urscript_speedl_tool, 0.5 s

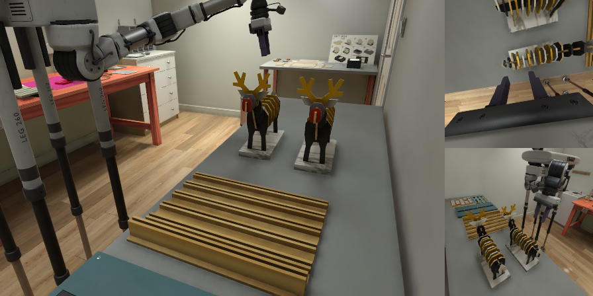R 163 141 1190, 18 98 -8, -37 -1 -93, 40. Base. Camera 493, -1 41 91, 100 2 0

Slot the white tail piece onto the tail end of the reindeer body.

halt
